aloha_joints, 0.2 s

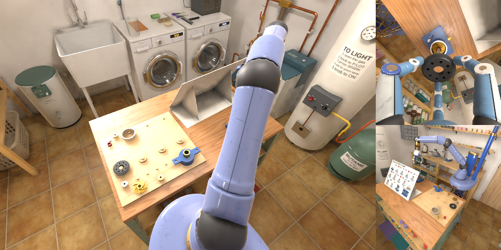R joints 45 44 -11 56 8 81 3, 431 -449 245, 0 1 -100, 54 -84 0, 66, tips 0 -41 146, 37 20 146, -35 20 146. Torso joints 592. Base. Head -29 49. Camera 9 113 754, 58 -32 -75, -48 -88 0
[0.791, 0.762, -0.193, 0.975, 0.141, 1.417, 0.053, 0.47, 0.000, -0.041, 0.146, 0.037, 0.020, 0.146, -0.035, 0.020, 0.146, 0.592, 0.000, 0.000, 0.000, -0.499, 0.849]

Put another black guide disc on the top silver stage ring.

[0.789, 0.777, -0.191, 1.021, 0.143, 1.357, 0.049, 0.36, 0.000, -0.033, 0.145, 0.026, 0.013, 0.144, -0.025, 0.013, 0.144, 0.592, 0.000, 0.000, 0.000, -0.499, 0.849]
